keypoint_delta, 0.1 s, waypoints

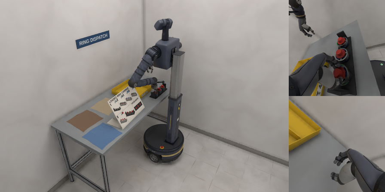R 69 1109 2478, 0 100 0, -88 0 48, 28, tips 15 25 124, 24 68 125, 7 68 125, -10 40 66, -22 39 59. L 128 1180 2082, 1 100 0, -9 0 -100, 32, tips 15 -23 124, 24 -70 125, 6 -70 126, -10 -41 63, -22 -39 56. Base. Camera 1246, 0 51 86, 100 0 0

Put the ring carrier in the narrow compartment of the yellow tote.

R500500500496500503504500498t500501500i500500500m500500500r500500499l500500500 L501500500497500495498500504t500500500i500500500m500500500r500500503l501500503 B500500500
